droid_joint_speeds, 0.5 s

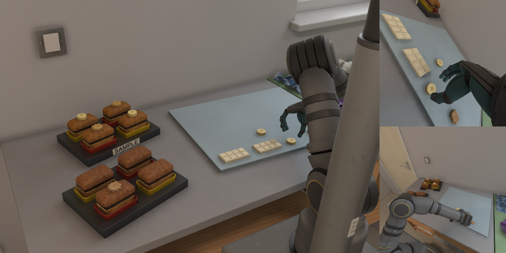R joints 8 38 -46 101 77 58 -107, 458 -249 55, 0 0 -100, 96 26 0, 40, tips 12 13 104, 18 66 105, 4 66 105. Torso joints 535. Base. Camera -325 532 693, 76 -41 -51, -47 -88 1

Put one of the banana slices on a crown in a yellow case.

[0.07, 0.10, 0.10, 0.02, 0.13, -0.06, -0.14, 0.57, 0.000, 0.008, 0.000, 0.000, -0.007, 0.000, -0.001, -0.007, 0.000, 0.000, 0.000, 0.000, 0.000]
